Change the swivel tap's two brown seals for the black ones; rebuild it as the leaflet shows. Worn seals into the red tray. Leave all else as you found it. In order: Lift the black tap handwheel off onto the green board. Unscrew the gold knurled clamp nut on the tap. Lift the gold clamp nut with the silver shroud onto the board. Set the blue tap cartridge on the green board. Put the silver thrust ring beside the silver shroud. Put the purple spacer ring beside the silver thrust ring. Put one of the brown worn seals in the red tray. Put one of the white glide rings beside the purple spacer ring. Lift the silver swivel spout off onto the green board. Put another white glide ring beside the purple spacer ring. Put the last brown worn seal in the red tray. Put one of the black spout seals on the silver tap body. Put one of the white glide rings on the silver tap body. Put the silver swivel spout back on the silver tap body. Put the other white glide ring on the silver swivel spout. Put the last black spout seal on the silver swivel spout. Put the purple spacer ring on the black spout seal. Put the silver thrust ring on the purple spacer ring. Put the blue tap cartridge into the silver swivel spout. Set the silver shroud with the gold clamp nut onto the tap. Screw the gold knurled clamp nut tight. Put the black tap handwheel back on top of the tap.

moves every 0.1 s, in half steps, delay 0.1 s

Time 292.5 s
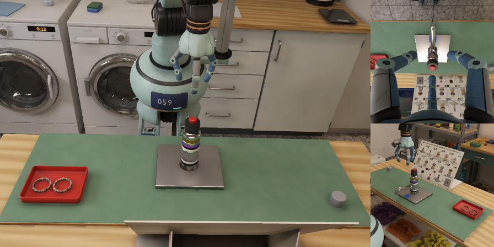C538 R514624449500600500587500450070t500457647i537521647m463521647e498525527

hold
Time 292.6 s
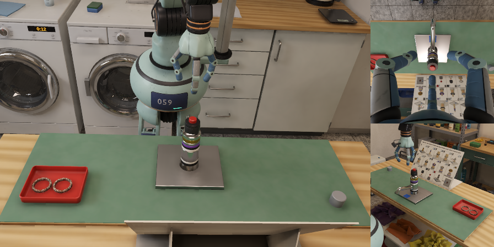C538 R514624449500600500587500450070t500457647i537521647m463521647e498525527

done
